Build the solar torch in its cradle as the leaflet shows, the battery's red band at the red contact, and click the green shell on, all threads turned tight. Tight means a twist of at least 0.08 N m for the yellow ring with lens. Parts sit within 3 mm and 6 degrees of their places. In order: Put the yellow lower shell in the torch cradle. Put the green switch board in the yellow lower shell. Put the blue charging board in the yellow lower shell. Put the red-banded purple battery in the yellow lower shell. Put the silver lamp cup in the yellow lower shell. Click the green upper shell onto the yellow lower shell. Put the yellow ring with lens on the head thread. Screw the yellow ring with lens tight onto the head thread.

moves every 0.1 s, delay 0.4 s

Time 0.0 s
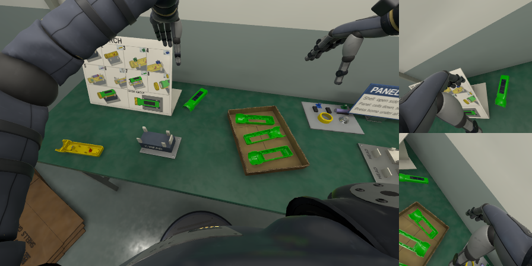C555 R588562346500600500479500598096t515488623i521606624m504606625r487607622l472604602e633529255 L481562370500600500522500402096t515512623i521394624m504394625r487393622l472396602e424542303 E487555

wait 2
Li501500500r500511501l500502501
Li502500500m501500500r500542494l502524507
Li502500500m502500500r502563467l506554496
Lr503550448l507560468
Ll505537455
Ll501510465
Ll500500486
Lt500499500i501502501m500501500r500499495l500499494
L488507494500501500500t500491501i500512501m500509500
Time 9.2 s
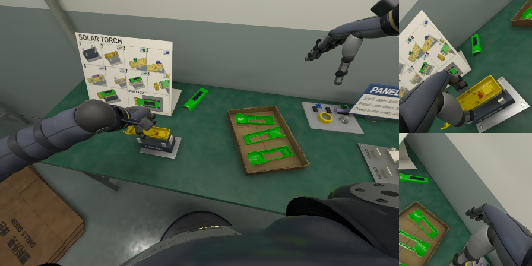C555 R588562346500600500479500598096t515488623i521606624m504606625r487607622l472604602e633529255 L453613329501600502479502402037t516480625i524428625m507428625r490457556l478458551e377575266 E487555

L500509500
L500506500
hold
L500500500
hold
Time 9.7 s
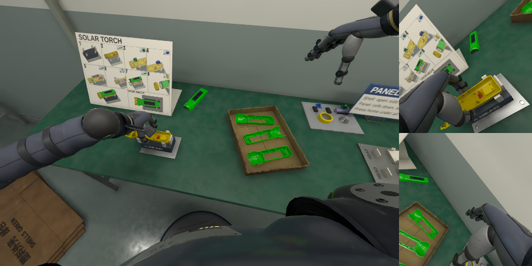C555 R588562346500600500479500598096t515488623i521606624m504606625r487607622l472604602e633529255 L453619329501600503479503402037t516480625i524428625m507428625r490457556l478458551e377578265 E487555

Lt501487497i499506499m499506498
Lt500495500i500502500m500502500
Lt500501500i500499500m500499500
Lt500502500i500498500m500498500
Lt500503500i500497500m500497500
Lt500503500i500496500m500496500
Lt500507500i500492500m500492500r500502504l500501504
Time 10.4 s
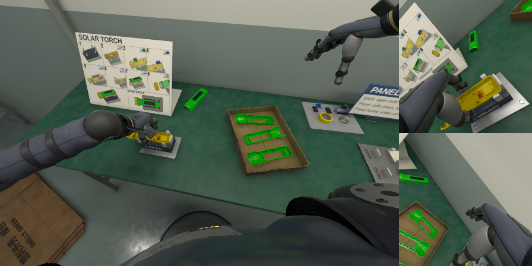C555 R588562346500600500479500598096t515488623i521606624m504606625r487607622l472604602e633529255 L453620329501600503479503402038t515480625i524428625m506428625r490457556l478458551e377579264 E487555

Li500494500r500501504l500501503
Lt500503500i500496500r500502507l500502505
Ll500500503
L500499500r500501505l500500503
L500494500r500500502
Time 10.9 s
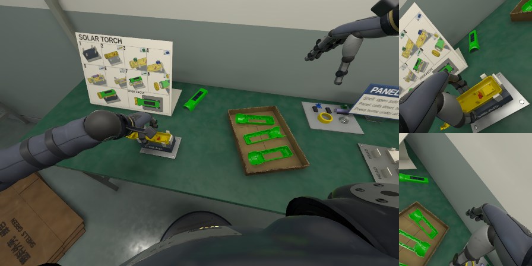C555 R588562346500600500479500598096t515488623i521606624m504606625r487607622l472604602e633529255 L453620329501600503479503402049t515486625i524422625m506422625r490458557l478459552e377578264 E487555

L500488500r500500502l500500502
L500479500
L500473499
L500481499l501501501
L500493500l501501501
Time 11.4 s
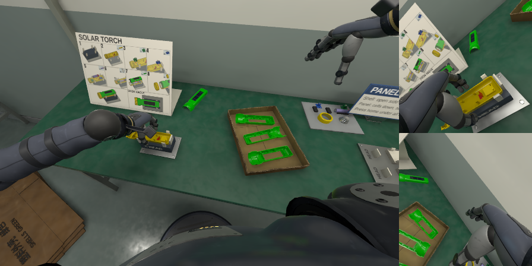C555 R588562346500600500479500598096t515488623i521606624m504606625r487607622l472604602e633529255 L453619329501600503479503402056t515489625i524418625m506418625r490460565l478460557e377578265 E487555

hold
hold
hold
Lt500502500i499496501m500505498
Lt500509500i497488501m499518489
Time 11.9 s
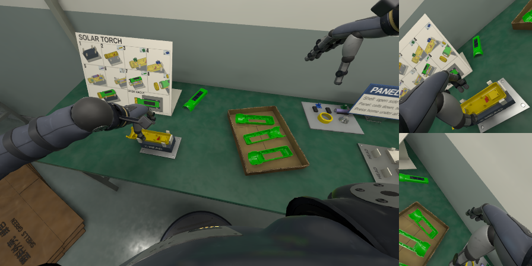C555 R588562346500600500479500598096t515488623i521606624m504606625r487607622l472604602e633529255 L453610329501600503479503402056t515489625i524418625m506418625r490460566l479461559e377574266 E487555

Lt500517499i494482499m499532472
Lt500520498i493482497m500531461
Lm502518463
hold
Li499499500
Lt500501500m500500497
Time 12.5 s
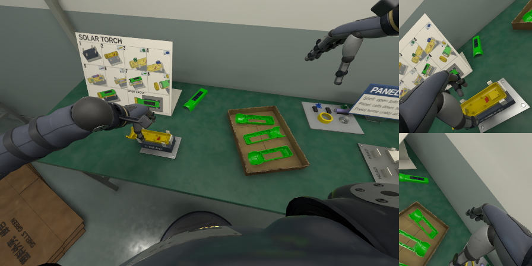C555 R588562346500600500479500598096t515488623i521606624m504606625r487607622l472604602e633529255 L453610329501600503479503402061t515498625i521406626m504438612r490460566l479461559e377574266 E487555

Lm500500499
L500497500t500491501i500504501
L500483500t500488502i500511502
L500470500t500487501i500512501
L500476500t500488500i500513500
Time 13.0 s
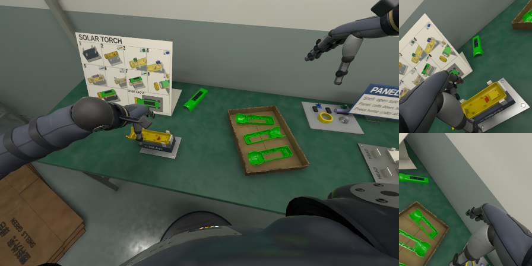C555 R588562346500600500479500598096t515488623i521606624m504606625r487607622l472604602e633529255 L453610329501600503479503402072t515512623i515394624m506456575r490460566l479461559e377574266 E487555

Lt500490500i500511500
Lt500489500i500512500
Lt500488500i500512500
Lt500490500i500512500
Lt500491500i500512500
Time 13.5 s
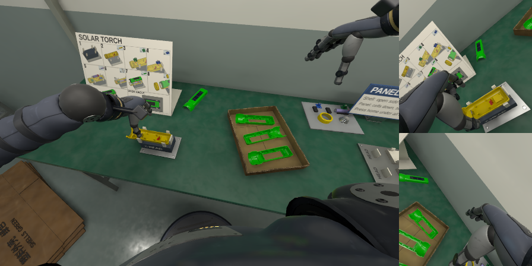C555 R588562346500600500479500598096t515488623i521606624m504606625r487607622l472604602e633529255 L453601329501600503479503402049t515497625i516409625m506456574r490460566l479461559e377571268 E487555

Lt500491500i500512500 B500500503
Lt500491500i499505500 B500500509
Lt500496500i499505500 B500500518
Lt500495500 B500500527
Lt500496499i500505499 B500500535
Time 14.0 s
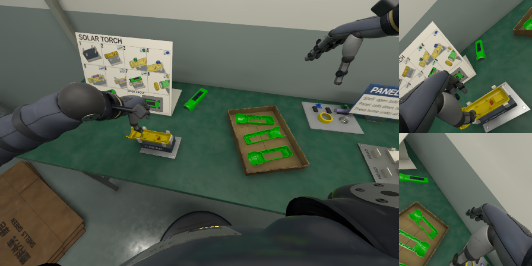C555 R588562346500600500479500598096t515488623i521606624m504606625r487607622l472604602e633529255 L453601329501600503479503402024t515481625i516428626m506456574r490460566l479461559e377570268 E487555

R498500501 L499500499i500501500 B500500542
Lt500499500 B500500549
R499500500 Li500499500 B500500556
L499500500 B500500562
B500500567
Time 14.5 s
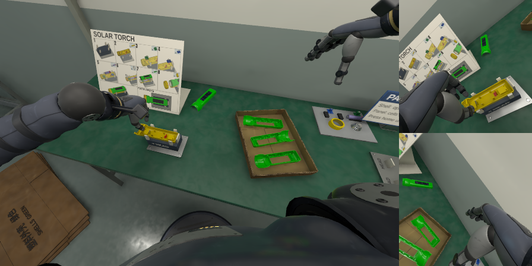C555 R588562346500600500479500598096t515488623i521606624m504606625r487607622l472604602e633529255 L453601329501600502479503402010t515471625i515437626m506456574r490460566l479461559e377570268 E487555

B500500572
R499500500 B500500576
B500500579
L499500499 B500500581
B500500583
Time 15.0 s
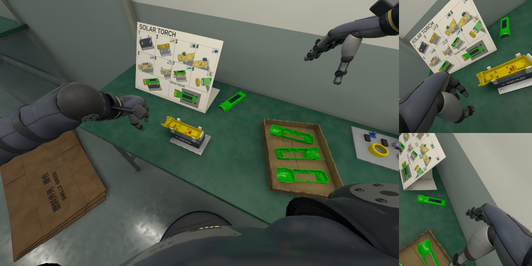C555 R587562347500600500479500598096t515488623i521606624m504606625r487607622l472604602e633529255 L453601329501600503479503402009t515470625i515437625m506456574r490460566l479461559e376570268 E487555

B500500584
B500500583
R500499500 B500500582
B500500580
B500500578
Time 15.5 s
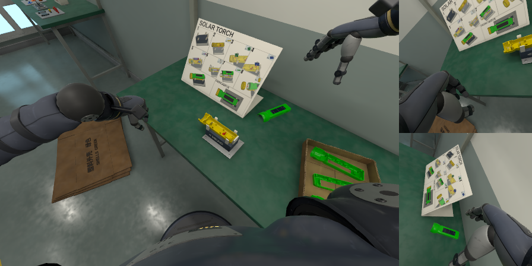C555 R587562347500600500479500598096t515488623i521606624m504606625r487607622l472604602e633529255 L453601329501600502479503402009t515470625i515437625m506456574r490460566l479461559e376570268 E487555

B500500574
B500500569
B500500563
L501499500 B500500557
R501500499 B500500551
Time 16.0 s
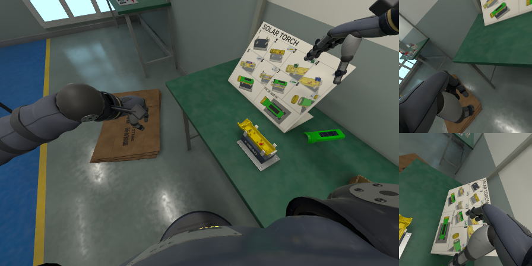C555 R587562347500600500479500598096t515488623i521606624m504606625r487607622l472604602e633529255 L453601329501600503479503402009t515470625i515437625m506456574r490460566l479461559e376570268 E487555

B500500544
B500500537
L501500500 B500500529
B500500520
R501500499 B500500511
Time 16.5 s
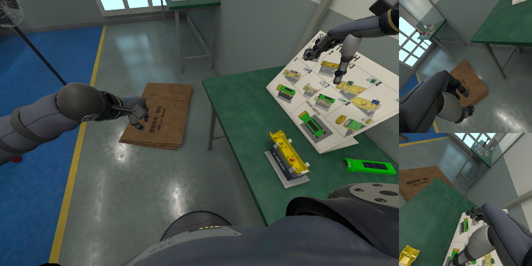C555 R587562347500600500479500598096t515488623i521606624m504606625r487607622l472604602e633529255 L453601329501600503479503402009t515470625i515437625m506456574r490460566l479461559e377570268 E487555

R502500499 L501500500 B499500504
B494500501
B484500500
B474500499
B465500499
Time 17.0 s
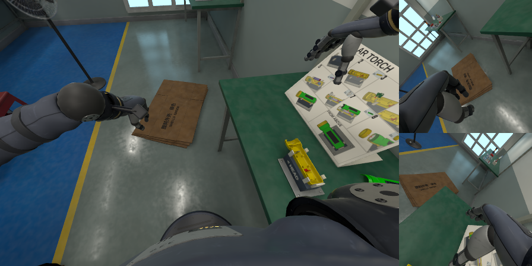C555 R587562346500600500479500598096t515488623i521606624m504606625r487607622l472604602e633529255 L453601329501600503479503402009t515470625i515437625m506456574r490460566l479461559e377570268 E487555

B456500499
B448500500
B442500500
B438500500
B434500500
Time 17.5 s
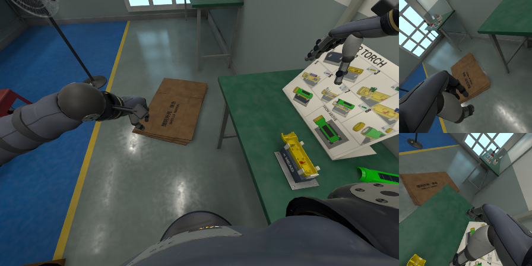C555 R588562346500600500479500598096t515488623i521606624m504606625r487607622l472604602e633529254 L453601329501600502479502402009t515470625i515437625m506456574r490460566l479461559e377570268 E487555

B431500500
B431500499
B432500499
B434500500
B437500500
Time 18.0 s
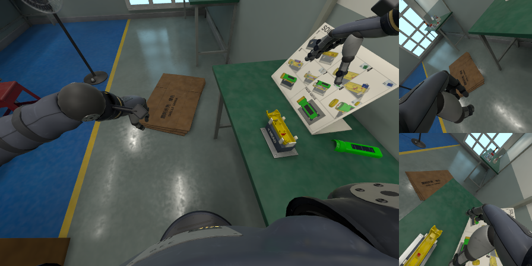C555 R588562346500600500479500598096t515488623i521606624m504606625r487607622l472604602e633529255 L453601329501600502479503402009t515470625i515437625m506456574r490460566l479461559e377570268 E487555

B443500500
B450500500
B457500500
B465500500
B475500500
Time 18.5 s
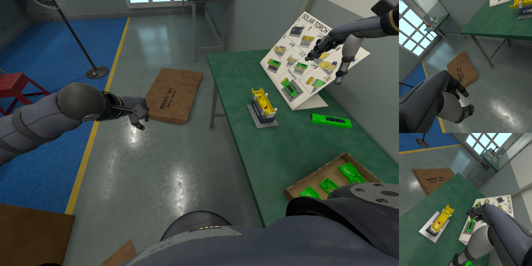C555 R588562346500600500479500598096t515488623i521606624m504606625r487607622l472604602e633529255 L453601329501600503479503402009t515470625i515437625m506456574r490460566l479461559e377571268 E487555

B485500500
B494500499
B499500496
B501500491
B501500484
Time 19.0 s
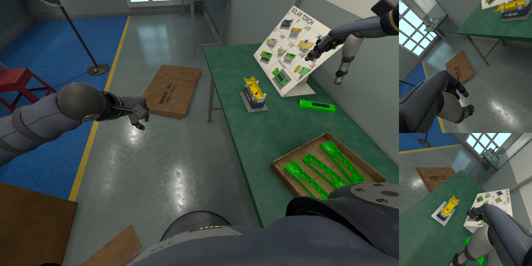C555 R588562347500600500479500598096t515488623i521606624m504606625r487607622l472604602e633529255 L453601329501600503479503402009t515470625i515437625m506456574r490460566l479461559e377571269 E487555

B500500478
R501500499 L501499500 B500500472
R501500499 B500500467
B500500461
B500500456
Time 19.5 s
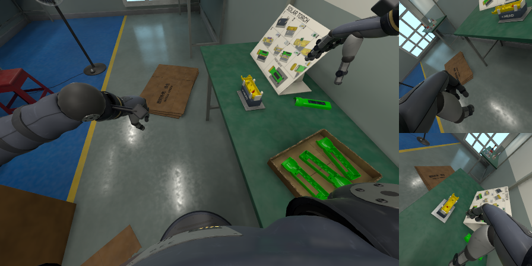C555 R588562346500600500479500598096t515488623i521606624m504606625r487607622l472604602e633529254 L454601329501600502479503402009t515470625i515437625m506456574r490460566l479461559e377570268 E487555

B500500451
R501500499 L501500500 B500500446
L501500500500501500500 B500500441
B500500436
B500500433
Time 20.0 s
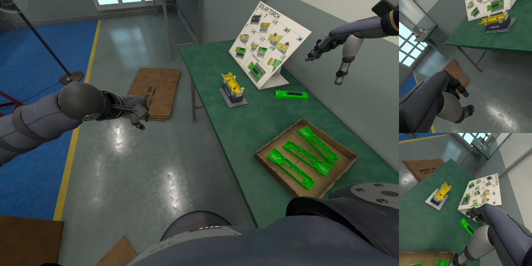C555 R588562346500600500479500598096t515488623i521606624m504606625r487607622l472604602e633529254 L454601329501600502479503402009t515470625i515437625m506456574r490460566l479461559e377570268 E487555

B500500429
B500500426
B500500422
B500500420
R501499499 L501500500 B500500418
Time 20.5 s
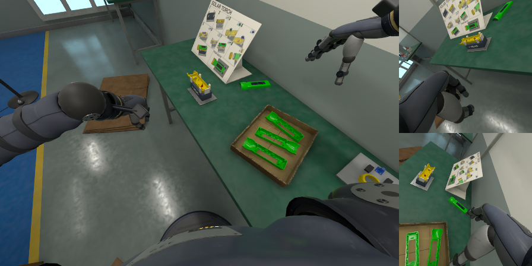C555 R588562346500600500479500598096t515488623i521606624m504606625r487607622l472604602e633529254 L454601329501600502478503402009t515470625i515437625m506456574r490460566l479461559e377570268 E487555

B500500416
B500500415
B500500414
B500500413
B500500413
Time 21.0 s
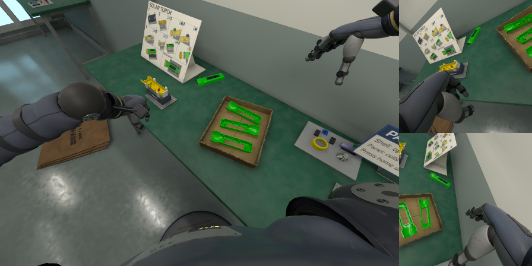C555 R588562346500600500479500598096t515488623i521606624m504606625r487607622l472604602e633529254 L454601329501600502478503402009t515470625i515437625m506456574r490460566l479461559e377571268 E487555

B500500414
B500500415
B500500416
B500500417
B500500419
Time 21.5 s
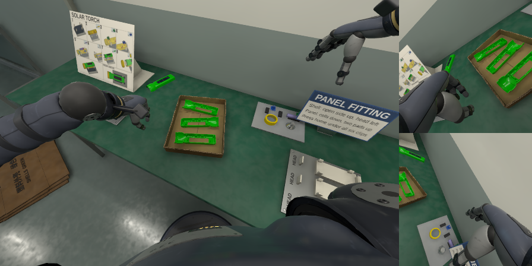C555 R588562346500600500479500598096t515488623i521606624m504606625r487607622l472604602e633529254 L454601329501600502478502402009t515470625i515437625m506456574r490460566l479461559e377571269 E487555

R500500500 B500500422
B500500426
R499500500 B500500429
B500500433
L499500499 B500500437
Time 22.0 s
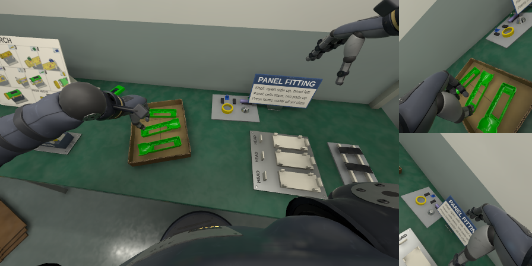C555 R588562346500600500479500598096t515488623i521606624m504606625r487607622l472604602e633529254 L454601329501600502478502402009t515470625i515437625m506456574r490460566l479461559e377571269 E487555

B500500441
B500500445
B500500451
B500500456
R499500500 L499500500 B500500461
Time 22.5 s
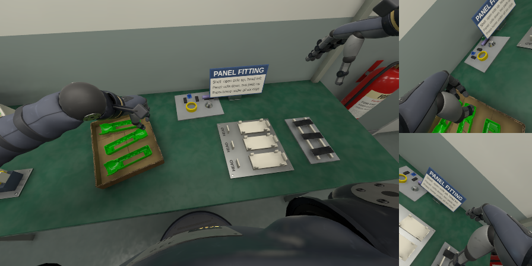C555 R588562346500600500479500598096t515488623i521606624m504606625r487607622l472604602e633529254 L454601329501600502478503402009t515470625i515437625m506456574r490460566l479461559e377571269 E487555

B500500467
R499500500 B500500473
B500500479
L499500500 B500500485
R499499501 L499500499500499500500 B500500491
